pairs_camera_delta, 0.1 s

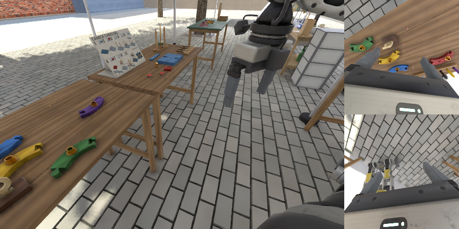R 183 -49 364, 0 78 63, 88 -30 37, 110. L -524 94 240, 0 78 63, -88 30 -37, 110. Base. Head -28 39. Camera 475, 0 -78 -62

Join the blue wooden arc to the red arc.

R: position x=+0 y=+0 z=+1 rotation rx=-0.1 ry=+0.0 rz=+0.0 | L: position x=+0 y=+0 z=+1 rotation rx=-0.1 ry=+0.0 rz=+0.0 | base forward=+54 left=+0 turn_left=+0.5
